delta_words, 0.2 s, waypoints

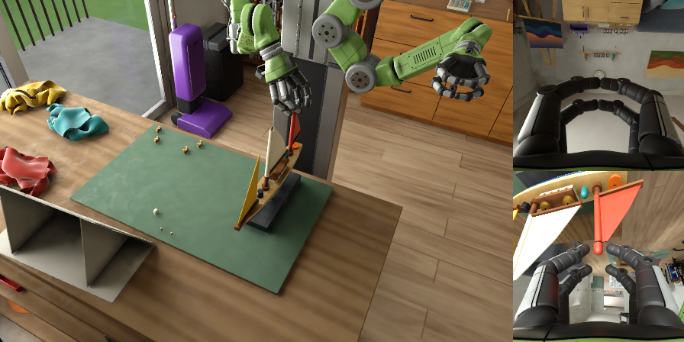R 120 650 938, 45 78 -43, 64 5 77, 23, tips 19 -19 146, 18 19 147, -18 18 146, -18 -18 147. L 446 495 781, -45 8 -89, 89 1 -45, 0, tips 18 8 130, 18 -5 130, -18 -6 130, -18 6 130. Base. Camera 935, 1 69 72, 100 -1 0

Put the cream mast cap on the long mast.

R up 10 open 3t500498500i500502500m500503500r500497500 L right 0 open 1t500498499i500502499m500502499r500497499 B500500500
